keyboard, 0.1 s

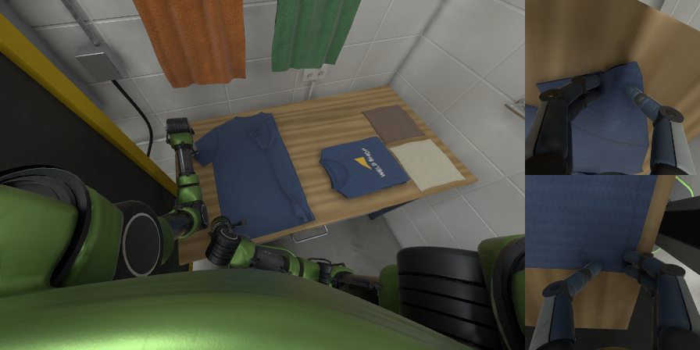R -135 732 116, 0 100 0, 42 0 -91, 32, tips 0 -25 145, 12 25 146, -12 24 146. L -354 732 538, 0 100 0, -48 0 87, 34, tips 0 26 145, 12 -25 146, -12 -25 146. Base. Head 8 62. Camera 1550, 0 88 47, 100 0 0

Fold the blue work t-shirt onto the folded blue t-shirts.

R> a1 x7 thumb 0 2 0 index 0 -1 0 middle 0 -1 0 L> x8 thumb 0 -1 0 index 0 2 0 middle 0 2 0
